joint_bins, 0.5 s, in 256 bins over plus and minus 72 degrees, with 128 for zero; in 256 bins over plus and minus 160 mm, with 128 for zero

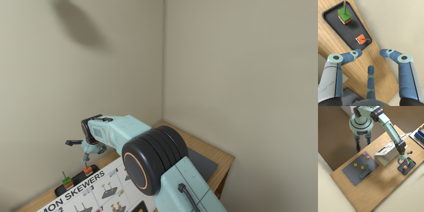R joints -31 46 62 0 38 56, 647 403 199, 41 28 -87, 85 -46 25, 49, tips 0 -32 146, 28 16 146, -29 16 147. Torso joints 317. Base. Camera 58 191 738, 87 -19 -47, -21 -98 0

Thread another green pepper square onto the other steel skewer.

147 122 139 146 125 98 88 128 128 128 128 128 128 128 128 128 128 128 128 128
